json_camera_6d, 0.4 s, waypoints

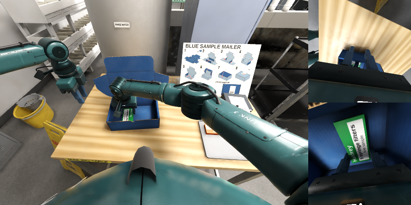R -140 51 658, -1 55 84, -100 4 -4, 54. L -311 -22 532, 0 69 73, -7 -73 68, 31. Base. Head -4 47. Camera 1335, 0 -68 -73
{"right": {"position": [-0.140, 0.051, 0.658], "rotation": [0.061, 0.836, -0.546, -0.998, 0.044, -0.044], "gripper": 0.054}, "left": {"position": [-0.311, -0.022, 0.532], "rotation": [-0.997, 0.054, -0.046, -0.071, -0.725, 0.685], "gripper": 0.031}, "base": [0.000, 0.000, 0.000], "head": [-0.069, 0.820]}

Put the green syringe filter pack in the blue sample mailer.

{"right": {"position": [-0.140, 0.052, 0.659], "rotation": [0.060, 0.839, -0.541, -0.998, 0.045, -0.042], "gripper": 0.072}, "left": {"position": [-0.311, -0.022, 0.532], "rotation": [-0.997, 0.054, -0.046, -0.071, -0.725, 0.685], "gripper": 0.031}, "base": [0.000, 0.000, 0.000], "head": [-0.068, 0.820]}
